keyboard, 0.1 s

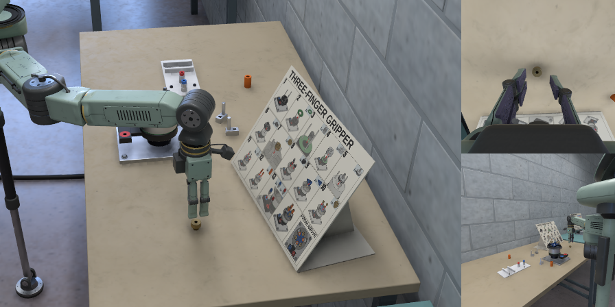R -53 1062 1300, -1 100 1, -29 -1 96, 44. Base. Camera 1139, 1 58 81, 100 -3 0

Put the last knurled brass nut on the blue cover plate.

> a1 f6 q3
